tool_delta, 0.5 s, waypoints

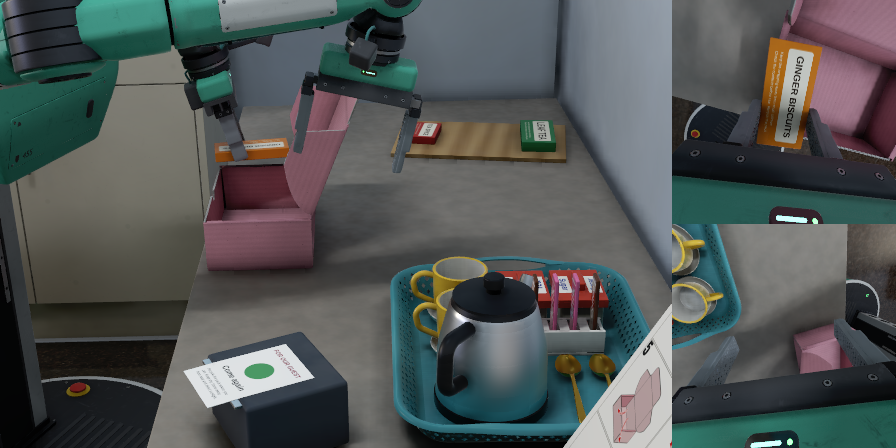R 2 447 1222, -24 97 0, -97 -24 1, 110. L -164 545 1530, 27 96 1, 12 -2 -99, 50. Base. Camera 1460, -1 41 91, 100 3 0

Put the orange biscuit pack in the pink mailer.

R501501500 L497619512499500513496 B500500500
